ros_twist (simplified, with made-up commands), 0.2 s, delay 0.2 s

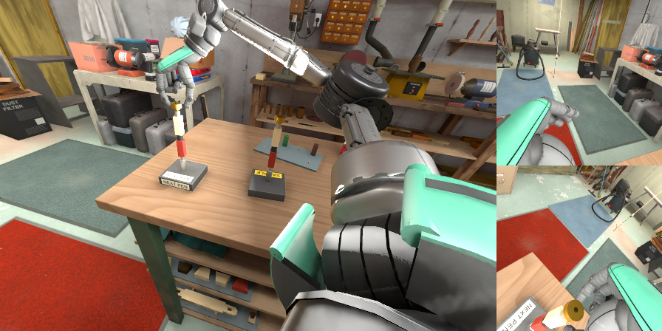R 556 -356 1167, -1 -1 -100, 79 62 -1, 19, tips 15 23 124, 15 71 125, 7 43 74, -10 40 66, -22 40 58. L 448 54 1235, 38 -65 -66, -91 -38 -15, 96, tips 15 12 123, 21 -106 124, 4 -106 125, -13 -107 122, -28 -104 102. Base. Head -52 30. Camera 109 -72 1320, 47 -68 -56, -78 -62 9

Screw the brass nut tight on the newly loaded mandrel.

right_twist: {linear: {x: 0.002, y: 0.005, z: 0.003}, angular: {x: 0.03, y: 0.01, z: 1.49}}
right_gripper: {position: 0.019}
right_thumb: {thumb_x: 0.000, thumb_y: 0.000, thumb_z: 0.000}
right_index: {index_x: 0.000, index_y: 0.000, index_z: 0.000}
right_middle: {middle_x: 0.000, middle_y: 0.000, middle_z: 0.000}
right_ring: {ring_x: 0.000, ring_y: 0.000, ring_z: 0.000}
right_little: {little_x: 0.000, little_y: 0.000, little_z: 0.000}
left_twist: {linear: {x: 0.000, y: 0.000, z: 0.000}, angular: {x: 0.00, y: 0.00, z: 0.00}}
left_gripper: {position: 0.096}
left_thumb: {thumb_x: 0.000, thumb_y: 0.000, thumb_z: 0.000}
left_index: {index_x: 0.000, index_y: 0.000, index_z: 0.000}
left_middle: {middle_x: 0.000, middle_y: 0.000, middle_z: 0.000}
left_ring: {ring_x: 0.000, ring_y: 0.000, ring_z: 0.000}
left_little: {little_x: 0.000, little_y: 0.000, little_z: 0.000}
cmd_vel: {linear: {x: 0.000, y: 0.000}, angular: {z: 0.00}}
head: {pan: 0.00, tilt: 0.00}
